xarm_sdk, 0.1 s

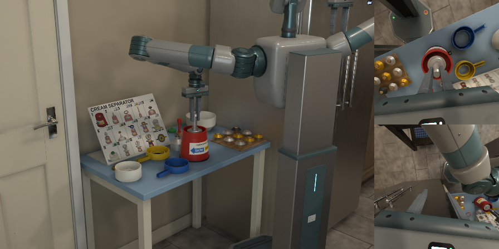R 131 -396 619, 0 0 -100, 0 100 0, 60. L 399 263 197, 0 0 -100, -1 100 0, 21. Base. Camera -1439 1388 883, 82 -48 -32, -51 -86 0
right.set_servo_cartesian([131.3, -395.6, 618.8, 179.9, -0.2, 180.0])
right.set_gripper_position(397)
left.set_servo_cartesian([399.4, 262.6, 197.1, 179.7, -0.2, -179.5])
left.set_gripper_position(143)
base.move(0.0, 0.0, 0.0)

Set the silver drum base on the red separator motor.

right.set_servo_cartesian([131.7, -395.6, 618.7, 179.9, -0.1, 180.0])
left.set_servo_cartesian([400.5, 262.4, 195.4, 179.7, -0.3, -171.0])
left.set_gripper_position(109)
base.move(0.0, -0.1, 0.0)
